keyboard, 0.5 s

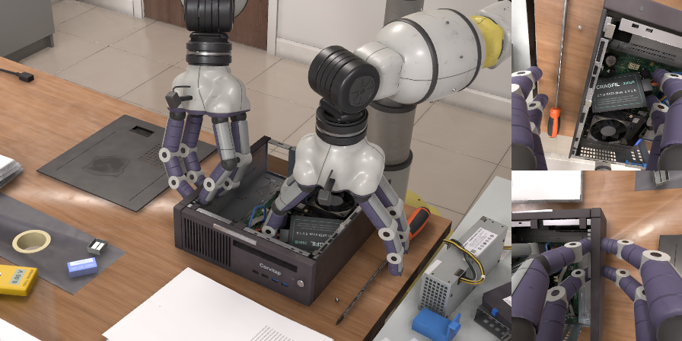R -74 849 1222, -1 93 -37, -84 19 51, 10, tips 29 -18 233, 29 18 232, -29 21 233, -29 -7 233. L 165 883 1116, 5 100 6, -94 2 33, 202, tips 29 117 233, 29 -115 234, -29 -116 235, -29 116 234. Camera 930, 1 55 84, 100 -2 0

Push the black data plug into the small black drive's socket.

R> x10 L> a2 r4 s1 x1 thumb 0 -1 0
